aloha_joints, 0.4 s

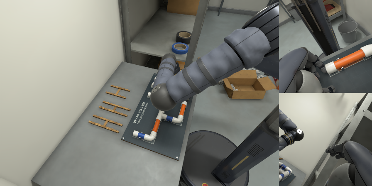R joints -47 39 -19 122 -4 33 13, 260 -104 151, 61 61 -50, 36 35 86, 96, tips 15 -12 123, 21 106 124, 4 106 125, -13 107 122, -28 104 102. L joints 29 42 -63 101 81 -98 -92, 282 200 32, -12 21 -97, 85 52 0, 18, tips 15 -24 124, 14 -71 125, 6 -43 74, -10 -40 66, -21 -39 60. Torso joints 842. Camera -36 718 700, 54 -41 -73, -61 -79 -1
[0.510, 0.734, -1.095, 1.768, 1.407, -1.704, -1.612, 0.19, 0.015, -0.024, 0.124, 0.014, -0.071, 0.125, 0.006, -0.043, 0.074, -0.010, -0.040, 0.066, -0.021, -0.039, 0.060, -0.820, 0.680, -0.325, 2.122, -0.063, 0.579, 0.231, 1.00, 0.015, -0.012, 0.123, 0.021, 0.106, 0.124, 0.004, 0.106, 0.125, -0.013, 0.107, 0.122, -0.028, 0.104, 0.102, 0.842]

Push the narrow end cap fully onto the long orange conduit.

[0.495, 0.764, -1.098, 1.783, 1.404, -1.704, -1.631, 0.18, 0.015, -0.023, 0.124, 0.017, -0.067, 0.125, 0.006, -0.044, 0.074, -0.010, -0.040, 0.066, -0.021, -0.039, 0.060, -0.823, 0.675, -0.328, 2.127, -0.068, 0.574, 0.225, 1.00, 0.015, -0.012, 0.123, 0.021, 0.106, 0.124, 0.004, 0.106, 0.125, -0.013, 0.107, 0.122, -0.028, 0.104, 0.102, 0.842]
